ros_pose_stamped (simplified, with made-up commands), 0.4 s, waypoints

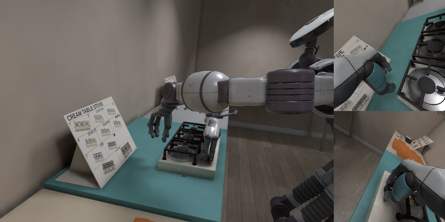R 518 242 73, -1 0 -100, 10 99 0, 24, tips 21 35 153, 30 81 155, 5 79 154. L 751 278 140, 0 0 -100, -76 64 1, 45, tips 21 -26 153, 29 -91 154, 6 -91 154. Base. Camera 480 1355 532, 22 -95 -24, -97 -24 8
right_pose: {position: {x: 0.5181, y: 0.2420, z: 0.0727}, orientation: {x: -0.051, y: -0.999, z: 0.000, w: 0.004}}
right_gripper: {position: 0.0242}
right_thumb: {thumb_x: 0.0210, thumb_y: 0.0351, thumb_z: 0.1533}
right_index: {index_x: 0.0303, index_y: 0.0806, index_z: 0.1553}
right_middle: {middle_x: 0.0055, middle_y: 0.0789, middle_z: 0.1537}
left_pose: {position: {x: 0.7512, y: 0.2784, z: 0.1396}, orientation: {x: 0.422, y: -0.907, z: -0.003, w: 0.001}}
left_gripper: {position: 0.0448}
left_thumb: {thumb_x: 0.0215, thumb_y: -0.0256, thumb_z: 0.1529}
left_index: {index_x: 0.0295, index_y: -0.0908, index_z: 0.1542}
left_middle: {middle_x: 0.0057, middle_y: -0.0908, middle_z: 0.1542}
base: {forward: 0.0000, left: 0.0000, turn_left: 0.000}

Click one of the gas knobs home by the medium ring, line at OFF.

right_pose: {position: {x: 0.5181, y: 0.2420, z: 0.0627}, orientation: {x: -0.051, y: -0.999, z: 0.000, w: 0.004}}
right_gripper: {position: 0.0097}
right_thumb: {thumb_x: 0.0237, thumb_y: 0.0592, thumb_z: 0.1463}
right_index: {index_x: 0.0290, index_y: 0.0615, index_z: 0.1492}
right_middle: {middle_x: 0.0060, middle_y: 0.0730, middle_z: 0.1513}
left_pose: {position: {x: 0.7511, y: 0.2793, z: 0.1395}, orientation: {x: 0.422, y: -0.907, z: -0.003, w: 0.001}}
left_gripper: {position: 0.0449}
left_thumb: {thumb_x: 0.0216, thumb_y: -0.0245, thumb_z: 0.1530}
left_index: {index_x: 0.0294, index_y: -0.0903, index_z: 0.1545}
left_middle: {middle_x: 0.0057, middle_y: -0.0907, middle_z: 0.1543}
